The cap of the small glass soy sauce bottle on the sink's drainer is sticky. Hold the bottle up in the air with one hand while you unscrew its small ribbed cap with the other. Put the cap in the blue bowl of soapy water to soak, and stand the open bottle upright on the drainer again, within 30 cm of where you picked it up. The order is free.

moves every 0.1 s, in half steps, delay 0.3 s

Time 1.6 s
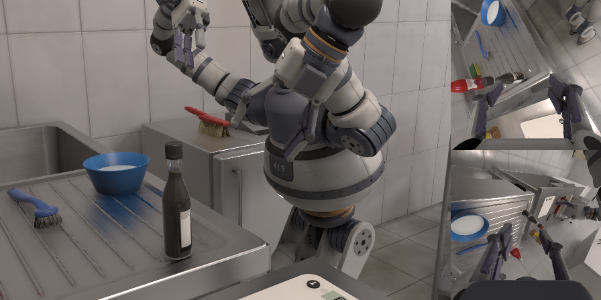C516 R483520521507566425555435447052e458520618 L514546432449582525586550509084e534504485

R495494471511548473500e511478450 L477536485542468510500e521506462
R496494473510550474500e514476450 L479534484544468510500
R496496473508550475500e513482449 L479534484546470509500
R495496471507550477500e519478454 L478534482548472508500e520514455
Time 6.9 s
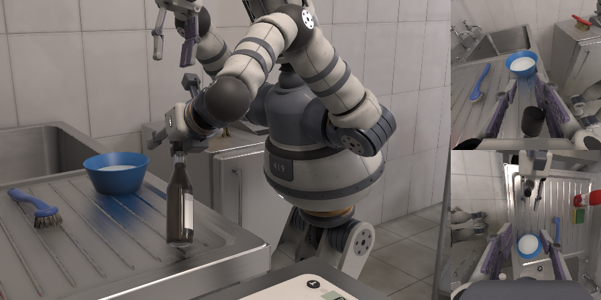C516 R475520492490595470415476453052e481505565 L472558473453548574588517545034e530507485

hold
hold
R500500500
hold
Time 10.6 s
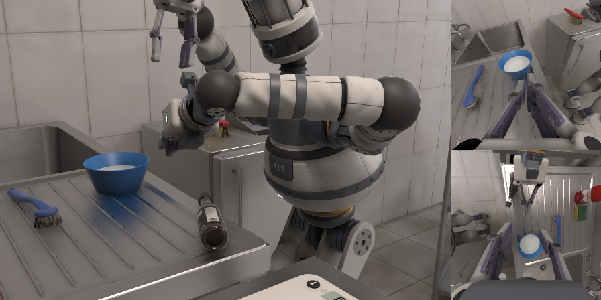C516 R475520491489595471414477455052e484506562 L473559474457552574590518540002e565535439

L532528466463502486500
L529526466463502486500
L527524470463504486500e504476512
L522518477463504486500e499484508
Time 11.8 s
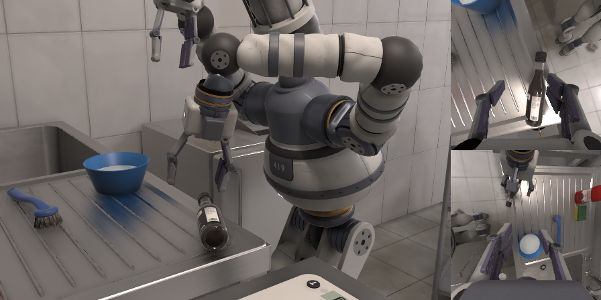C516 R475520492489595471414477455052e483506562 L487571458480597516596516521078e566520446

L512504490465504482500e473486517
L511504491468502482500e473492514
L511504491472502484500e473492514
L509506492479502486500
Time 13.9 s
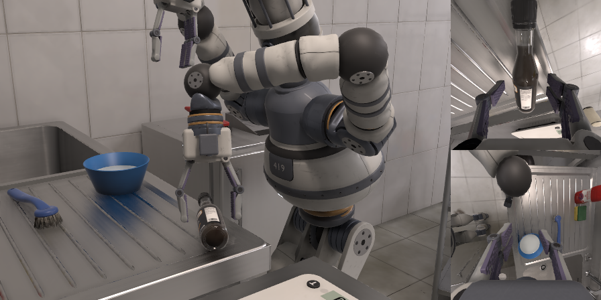C516 R475520491489595471414477455052e483506562 L493585450504595469599499511078e555517451

hold
L499500498501500502460
L500504497500500500460
L500504497500500500490
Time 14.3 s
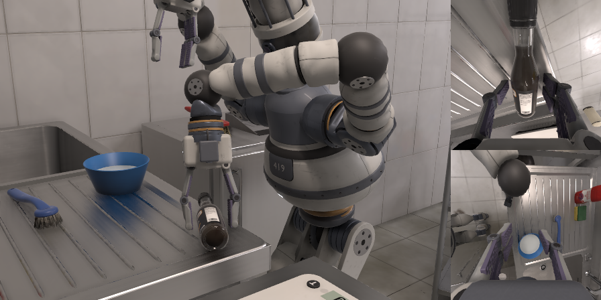C516 R475520492489595471414477455052e483506562 L493587450505595469599499511053e554519450

L500504497500500500490
L500504500500500500490
hold
hold
L500496500
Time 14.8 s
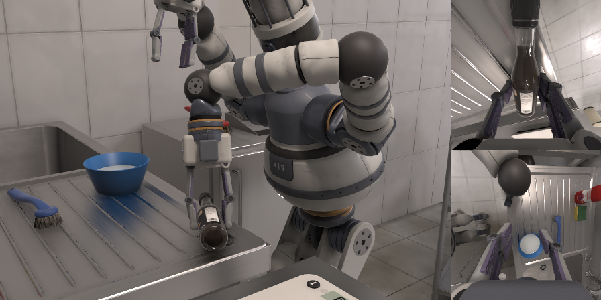C516 R475520492489595471414477455052e483506562 L493587450504595469599500511044e554519450

L500488500
L500472500
L497460503501500502500
L492458509511498507500
L487462516518496513500
L485470523527496517500
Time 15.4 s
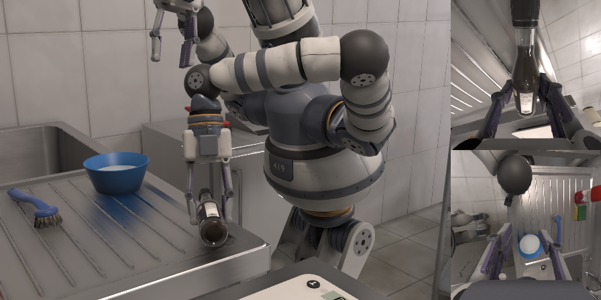C516 R475520491489595471414477455052e483506562 L493584450504595469599499511044e555518450

L481476528531496519500e521518481
L478478530535496521500
L477478529535496521500
L477476529535496521500
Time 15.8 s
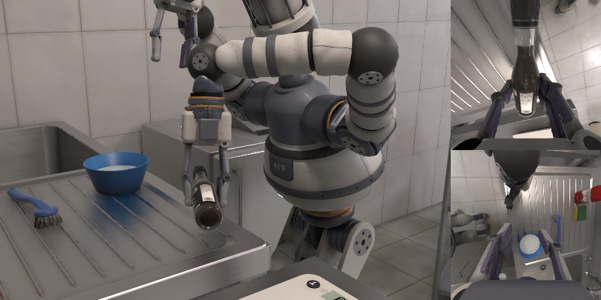C516 R475520491489595471414477455052e483506562 L491578453497598480599505513044e558517450

L477478529535496518500
L478478530535496518500
L480478529535496518500
L480476529535496518500
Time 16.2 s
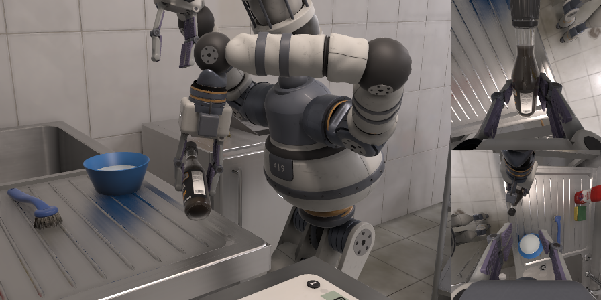C516 R475520491489595471414477455052e484506562 L486573459483599504597515519044e562521446

L479478528537496517500
L477478529538496515500e506532482
R499500498502502499500 L477476529538498515500e505532483
R500502497 L480476529537498517500e507532484
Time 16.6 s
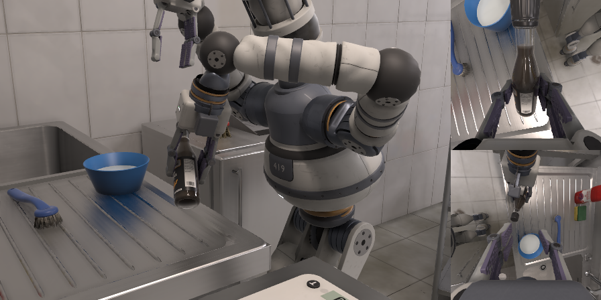C516 R475520492489595471414477455052e484506562 L482568466470591530594522527044e565525443

R500502497502504499500 L480476529535498515500
R500502497502504499500 L480476529537498514500
L480476529538498513500
R497502497502502499500 L480478526537498514500
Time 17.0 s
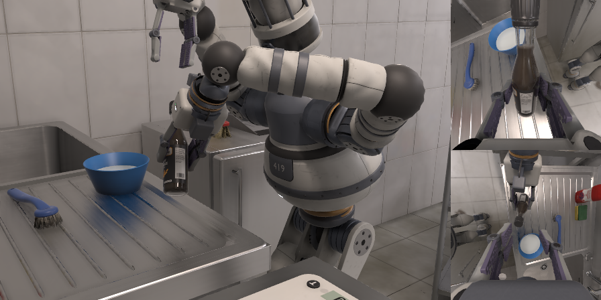C516 R475520491490595472413477456052e484506561 L477564471460576551591524535044e566531440

R497502497502504499500 L482480525534500514500
R499502496 L487484518526500510500
R500500497502502499500 L492488512517500505500
L497494505510500502500
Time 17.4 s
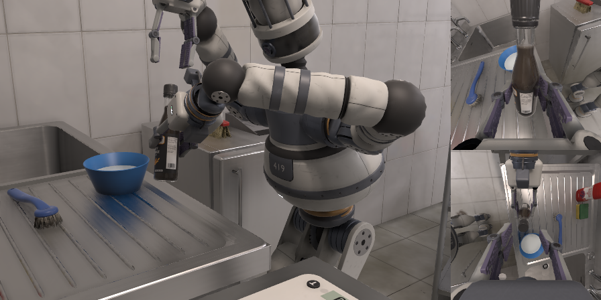C516 R475520491490596473412479458052e485506560 L473559477454559566588522541044e566537438

R500500500 L500498503
hold
hold
hold
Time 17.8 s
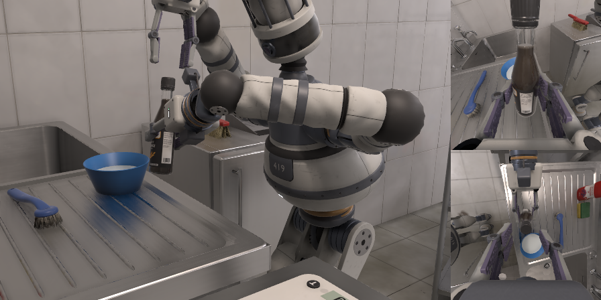C516 R475520490490596474411480459052e487507558 L471557479452547574587520544044e566540437

R499504498
R499510498500498500500
R496522495501496502500
R497528493501496502500
R495534491501496502500
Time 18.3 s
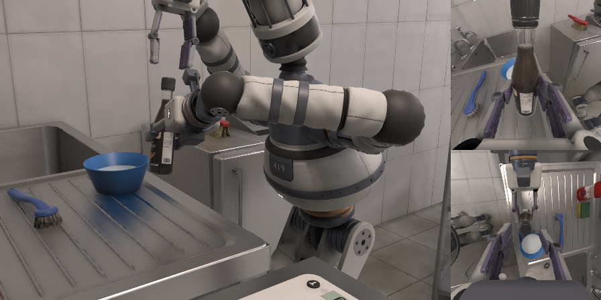C516 R474521490490596474411480459052e487507558 L471557479452547574587520544044e566540437

R497532493501496502460
R498524494502496499460
R499514496500496500460
R500506497500498500500
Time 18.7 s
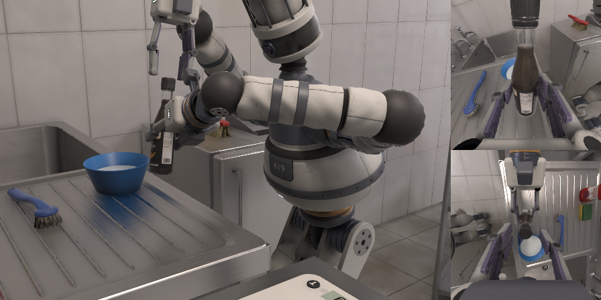C516 R474527488490596475413479456052e483508559 L471557479452547574587520544044e566540437

R500502500500500500460
R501500502500500500467
hold
hold
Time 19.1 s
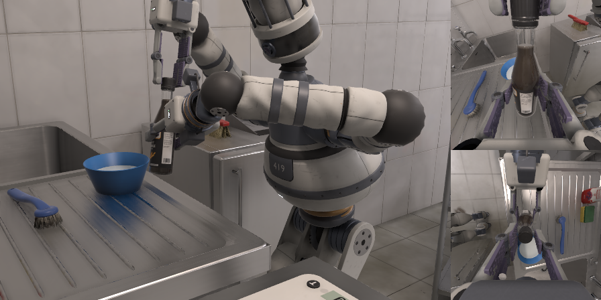C516 R473529488490596475413479454026e480509560 L471557479452547574587520544044e566540437

R500500500
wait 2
R500500500502478506500
R500500500504452512500
R500500500509420521500
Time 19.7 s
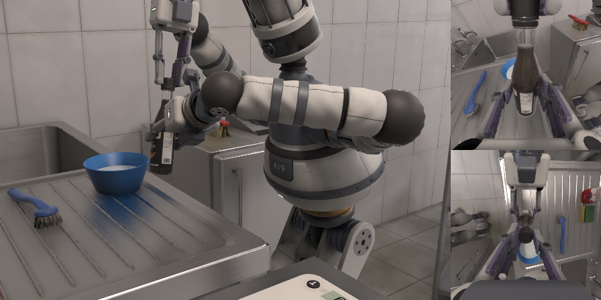C516 R473529488490596475413479454026e480509560 L471557479452547574587520544044e566540437

R500500500510400525500
R500500500511392530500 L501498502500504500500
R498500501511390530500
R500500500511390530500 L500498500498502501500
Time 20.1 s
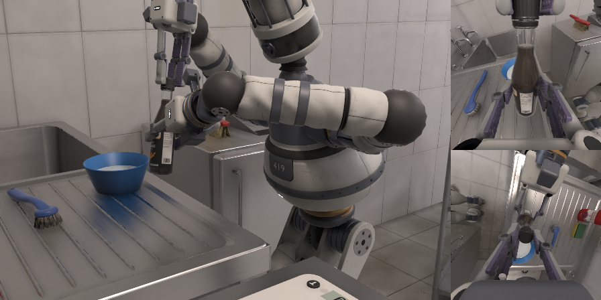C516 R474529488490596475439474425026e480510559 L471557479451547573587520545044e566540437

R499500498511390530500
R499500498511390530500
R500500500510390528500
R500500500510390528500
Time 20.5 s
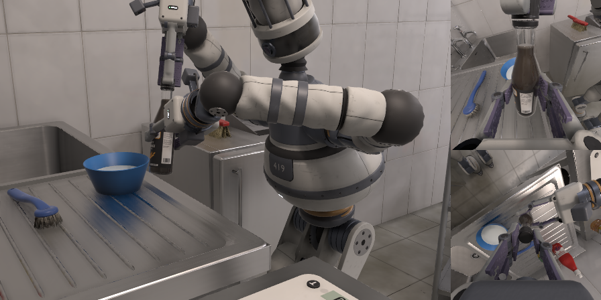C516 R474529488491596475504475403026e479511559 L471557479452547574587520544044e566540437

R500500500511390530500
R499500498511390530500
R500500497509388531500
R502500499510390528500
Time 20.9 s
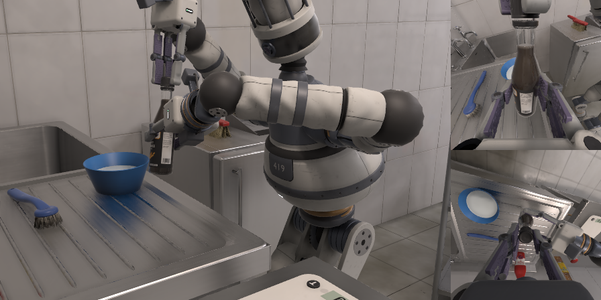C516 R473529488491596475574490434026e478512558 L471557479452547574588520544044e565540437

R502500499510390528500
R502500499510390528500
R502500499510390528500
R502500499510390528500
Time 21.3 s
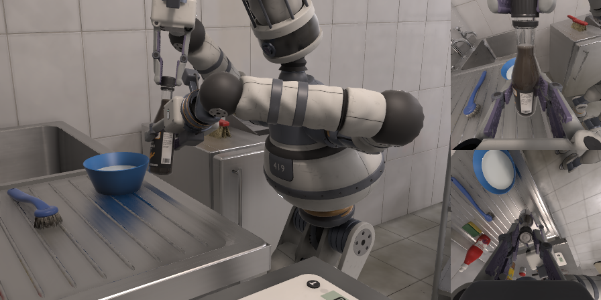C516 R473529488491596475598513514026e478513557 L471557479452547574588520544044e566540437

R502500499510390528500
R502500499510388528500
R503500497510388528500
R503500497510390528500e505492503
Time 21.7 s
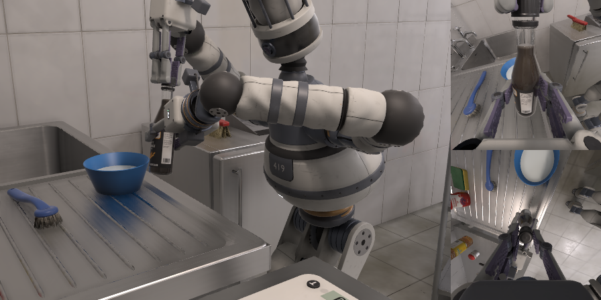C516 R473529488490596475557526578026e478514557 L471557479452547574588520544044e566540437

R503500497510390528500
R502500499510390528500
R502500499510388528500
R502500499511390527500
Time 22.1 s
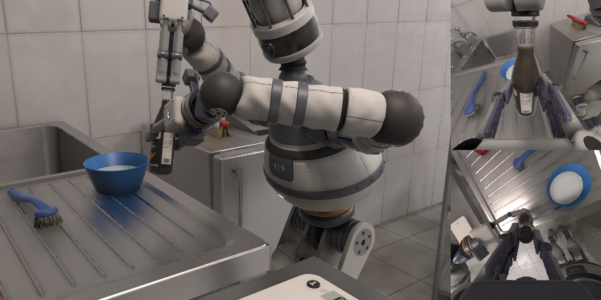C516 R473529488490596475490524597026e478513557 L471557479452547574588521543044e566540437

R503500500511396527500
R503496500507432518500
R503492503
R501488504 L500500500
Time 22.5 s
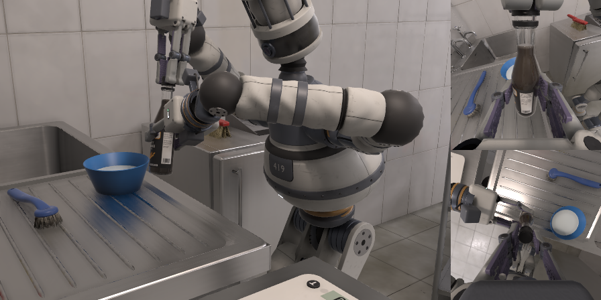C516 R473529488491596475416506554026e478514557 L471557479452547574588521543044e565540437

R501488504500500500500
hold
hold
L500498500500498500500
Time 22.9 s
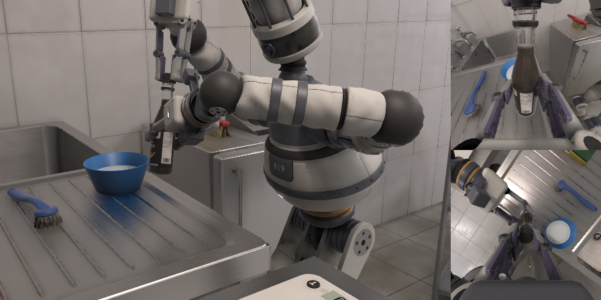C516 R474527488491596475407501536026e479513556 L471557479452547574588521544044e566540437

hold
hold
hold
R501494502 L500500500
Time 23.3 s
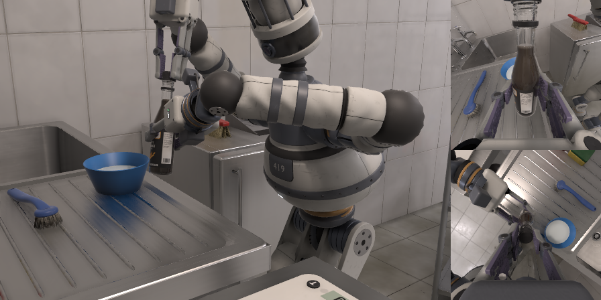C516 R474527489491596475407500536026e480513556 L471557479452547574587520544044e566540437

R501488504 L500502500
R498480510 L502502499
R490476516498502501500 L502504496
R476482527495508504500 L503506487503494500500
R458492537491516505500 L504506479507486499500
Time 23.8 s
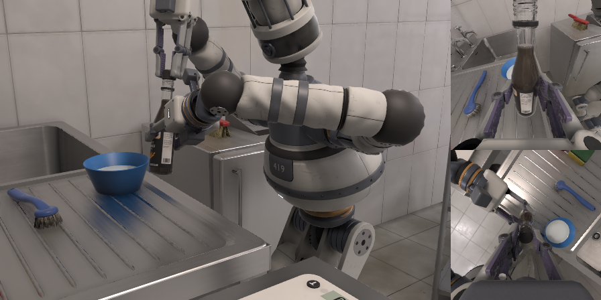C516 R474525489491596475407500536026e481512556 L471557479451547574587520544044e566540437

R445514544487522506500 L508506465513476497500
R441536545487524506500e422512588 L512506454517468496500
R446562541487524506500e425522591 L514506447520464496500e561526492
R455578536485524504500 L514506445522462498500
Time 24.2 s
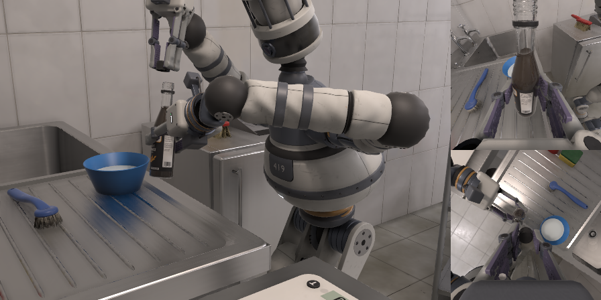C516 R471522493488596473408499539026e477511561 L471558478449546573586520547044e568541436

R458592534483524504500 L513510443523464497500
R460592533481524505500 L513512443523466500500
R461592534483524504500 L514518447517478499500
R461592534483524504500 L515524449510488500500
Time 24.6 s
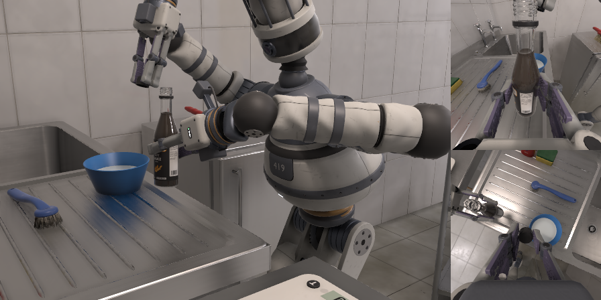C516 R458533502477591465417501556026e461516579 L474560467433538563571509570044e580546435

R461590531481522502500 L512528452
R464580526481520502500 L510528458
R474560521486514501500 L509522470
R483538514493510501500 L506514479
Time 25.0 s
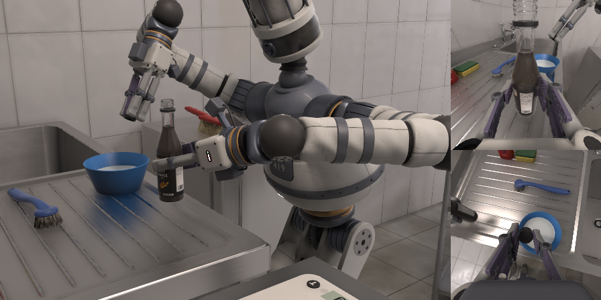C516 R451550508468585458427506568026e451526594 L477563457423531556558500581044e588550435

R492518509
R497508503500502500500
L500500500
hold
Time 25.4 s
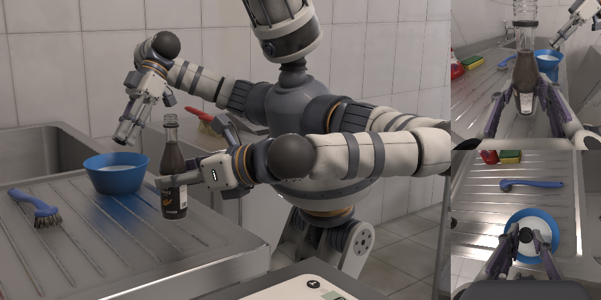C516 R444565513461579453436513576026e448534603 L479568449422531555558499582044e589552435

hold
R499506498 L500502500
R496518498 L500508500
R493536495 L500516500
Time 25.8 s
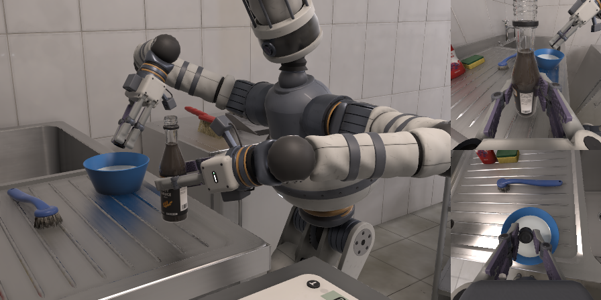C516 R444566513460579453437513576026e448534604 L479569449422531555558499582044e589552435

R491550492 L500522500
R488556489 L500524500
R490556490e489532496 L500524500
R491548492e490530498 L501522502
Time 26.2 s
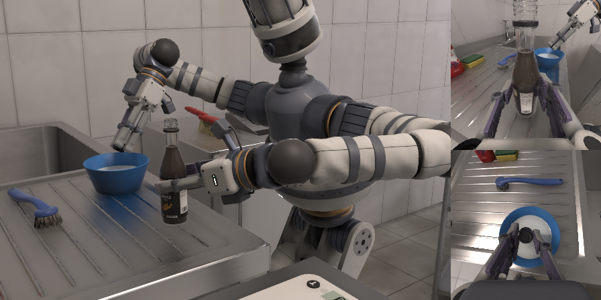C516 R443569513460579453437513576026e447536604 L479570449422531555558499582044e589553434

R492538493 L501516502
R496522495 L500506500
R499516498500500500517 L500508500500500500539
L500508500
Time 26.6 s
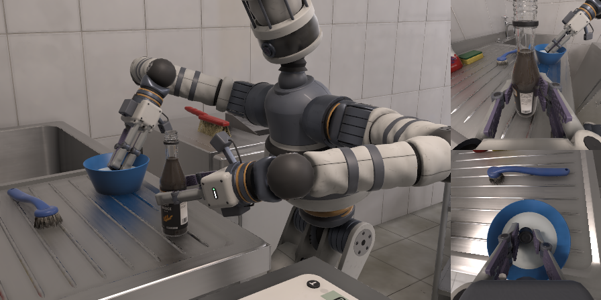C516 R441580511461579453437513576026e445542602 L479575449422531555558499582044e589555434

R499502498
hold
hold
hold
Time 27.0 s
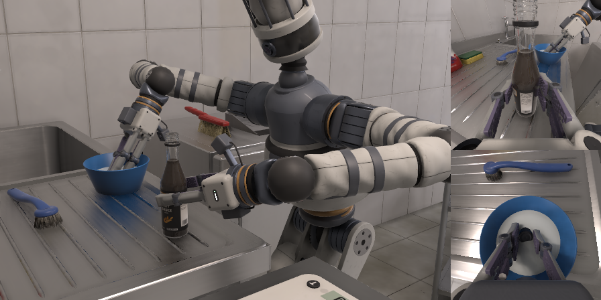C516 R440584510460579453437513576026e445543602 L479576449422530555558500582044e589555434

hold
hold
hold
hold
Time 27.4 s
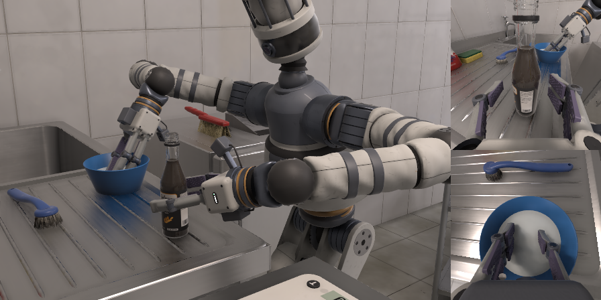C516 R440584510460579453437513576043e445543602 L479577449422531555558500582084e589555434

R501490502 L508496494
R504476505 L518492488
R506456508 L537484476
R510438512500500500529 L550476467
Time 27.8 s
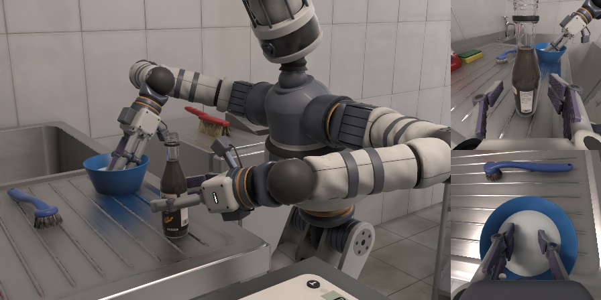C516 R440584510460579453437513576043e445543602 L479577449422531555558500582084e589555434

R511424514 L561466458
R514414517 L566458454
R515410519e513466507 L568452453
R517412517 L566450454
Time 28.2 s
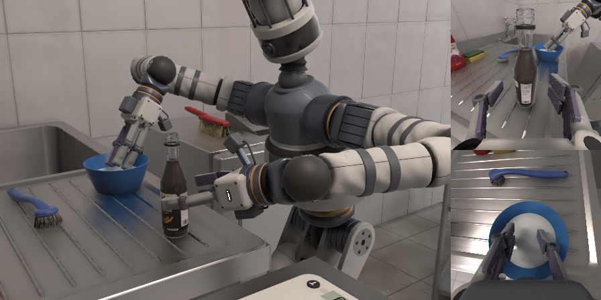C516 R441576512460579453437514576043e446539603 L485574444422531555557500582084e594555435

R513430513 L552458463
R509450508 L534470475
R504476505 L516486487
hold
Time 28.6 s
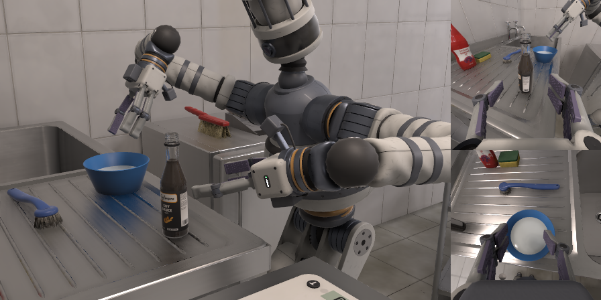C516 R444559515461579453437514576073e449532605 L499565435422531555557500582084e601556438

hold
hold
hold
hold
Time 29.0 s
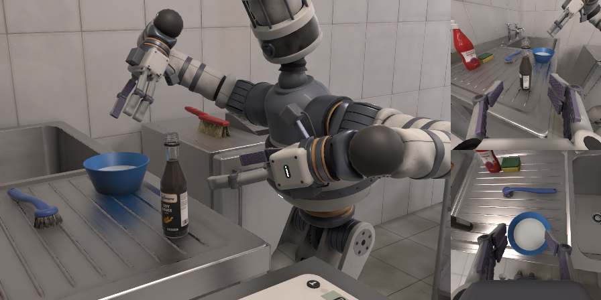C516 R446552517461579453437514576072e450529605 L503561432422531555557500582084e603556438

hold
hold
hold
hold
